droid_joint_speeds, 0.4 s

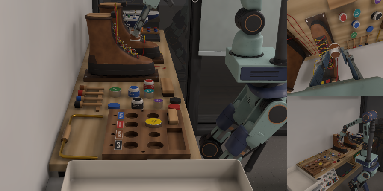R joints -3 2 -2 119 -1 35 3, 513 5 243, 42 -1 -91, 1 100 0, 45. Torso joints 331. Base. Camera 524 1905 687, -2 -93 -37, -100 2 1

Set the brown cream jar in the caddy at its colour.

[-0.38, 0.13, 0.25, -0.15, -0.47, 0.08, 0.94, 0.74, 0.000, 0.000, 0.000, 0.000]
